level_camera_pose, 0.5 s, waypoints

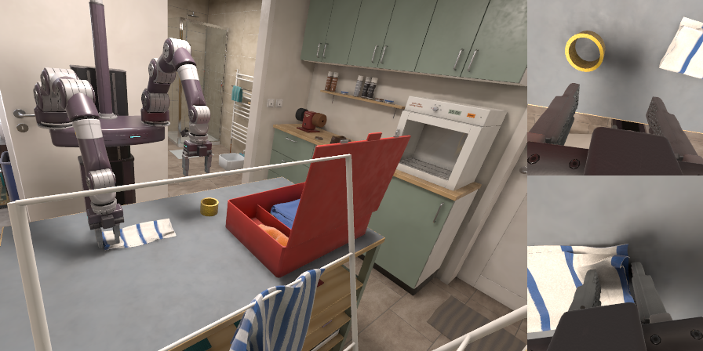R -439 608 739, 1 100 0, -79 1 -61, 38. L -210 422 984, -1 100 0, -78 0 -62, 80. Base. Camera 1462, 5 38 92, 99 -13 0
R390652435501600500421501439038 L447605496499600500422500438080 B500500500

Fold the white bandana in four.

R391652436501600500421501439027
